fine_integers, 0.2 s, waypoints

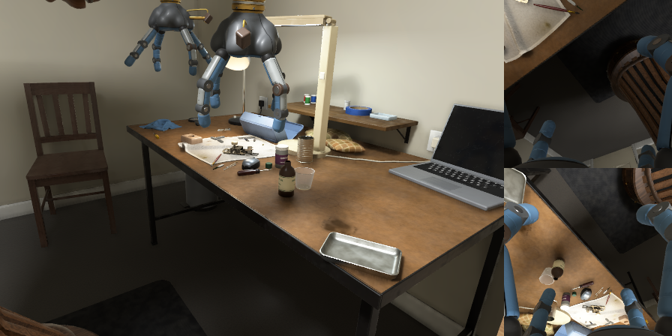R 565 -259 283, 3 10 -99, -14 99 9, 170, tips 0 -95 179, 94 0 179, 0 94 179, -94 0 179. L 610 202 343, -1 0 -100, 19 -98 0, 169, tips 0 95 179, 146 0 157, 0 -94 179, -146 0 157. Camera 196 -811 398, 54 77 -34, 82 -57 2
56488,-25905,28338,-2141,30973,1502,16959,0,-9512,17924,9407,3,17928,2,9407,17927,-9399,4,17930,61029,20217,34322,-31244,-3063,111,16872,0,9459,17921,14626,0,15733,-1,-9373,17914,-14633,2,15729

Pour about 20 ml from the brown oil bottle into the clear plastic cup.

62004,-25084,28794,-4638,30145,3235,15572,0,-9012,17924,8307,3,17928,2,8307,17927,-8299,4,17930,65151,21224,33326,-30932,-5236,6,15490,0,8959,17921,14618,0,15741,-1,-8273,17914,-14623,2,15738
